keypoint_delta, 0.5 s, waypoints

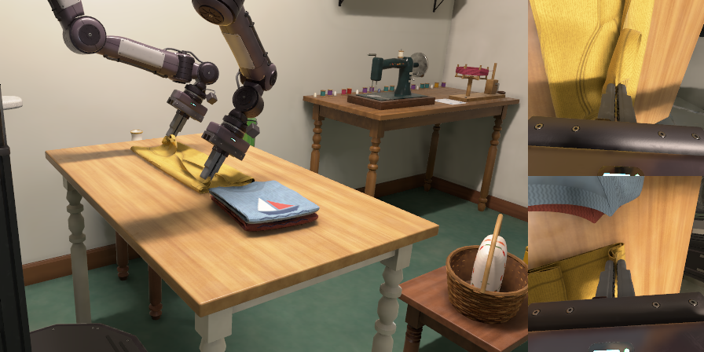R -121 392 1163, -45 83 -32, -68 -55 -49, 4. L -257 364 1449, -44 84 -32, -68 -55 -49, 3. Base. Camera 1211, 2 32 95, 100 -5 0

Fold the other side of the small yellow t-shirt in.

R504511504494494494501498499 L509531506498499498491495494 B500500500
